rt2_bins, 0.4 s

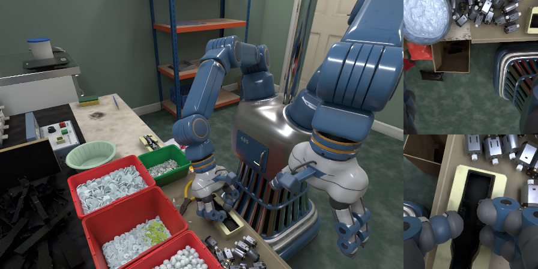R 530 251 37, -8 52 -85, 99 14 -1, 13, tips 0 -18 107, 15 15 108, -15 20 111. L 500 440 208, 0 0 -100, 0 -100 0, 115, tips 0 72 116, 15 -71 117, -15 -71 117. Camera 795 560 510, -47 -71 -52, -83 55 -1

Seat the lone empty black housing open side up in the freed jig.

0 125 129 128 128 128 128 234 128 127 129 128 128 128 128 129 129 128 128 128 128 128 128 0 128 128 128 128 128 128 128 128 128
